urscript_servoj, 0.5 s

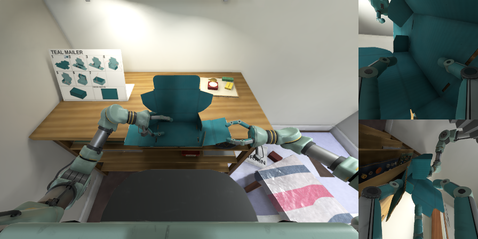R joints 25 65 -50 95 -41 64 56, 421 -227 74, 17 97 -17, 1 17 99, 70, tips 0 -44 147, 37 21 147, -37 22 146. L joints 27 27 -22 100 -123 85 143, 509 74 52, 21 -85 -49, -66 25 -71, 97, tips 0 54 146, 50 -29 147, -50 -29 146. Torso joints 358. Base. Head 0 50. Camera 98 -2 569, 64 0 -77, 0 -100 0
servoj([0.4447, 1.1378, -0.8677, 1.6558, -0.7223, 1.1083, 0.9766]) # right
rq_move(129) # right
set_thumb([0.000, -0.044, 0.147]) # right
set_index([0.037, 0.021, 0.147]) # right
set_middle([-0.037, 0.022, 0.146]) # right
servoj([0.4663, 0.4745, -0.3757, 1.7381, -2.1512, 1.4851, 2.4946]) # left
rq_move(81) # left
set_thumb([0.000, 0.054, 0.146]) # left
set_index([0.050, -0.029, 0.147]) # left
set_middle([-0.050, -0.029, 0.146]) # left
set_torso([0.358])
set_base([0.000, 0.000, 0.0000])
set_head([-0.0009, 0.8709])

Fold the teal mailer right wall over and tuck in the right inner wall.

servoj([0.5006, 1.0862, -0.8050, 1.8312, -0.7540, 1.0041, 0.8988]) # right
set_thumb([0.000, -0.042, 0.146]) # right
set_index([0.037, 0.022, 0.147]) # right
set_middle([-0.037, 0.022, 0.147]) # right
servoj([0.4365, 0.4658, -0.3774, 1.7251, -2.1583, 1.4543, 2.4557]) # left
rq_move(41) # left
set_thumb([0.000, 0.090, 0.139]) # left
set_index([0.051, -0.029, 0.147]) # left
set_middle([-0.047, -0.027, 0.147]) # left
set_base([0.000, 0.000, -0.0001])
